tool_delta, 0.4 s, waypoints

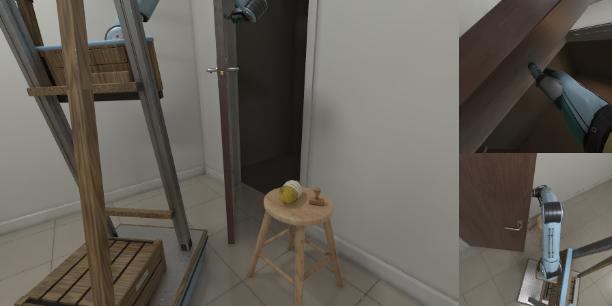R 52 -251 1260, -13 57 81, -21 -82 54, 0, tips 67 94 80, 24 80 105, 5 84 111, -13 78 106, -32 68 91. Camera 960, -2 30 95, 100 5 0

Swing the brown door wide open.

R605545524503499485500t499501500i500500500m500499499r499500499l500499500
